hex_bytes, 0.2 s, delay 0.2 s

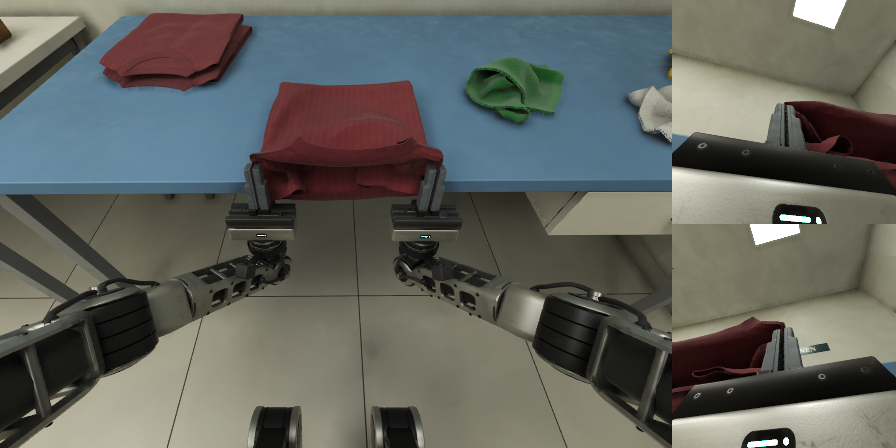R 152 319 347, 0 -98 21, 100 0 -1, 4. L -126 319 349, 0 -98 21, 100 0 0, 2. Base. Head 0 52. Camera 1156, 0 79 62, 100 0 0

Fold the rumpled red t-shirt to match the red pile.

80A8017948007D5800FBF80A7FA78E7FC7C9800FC6800800800800800
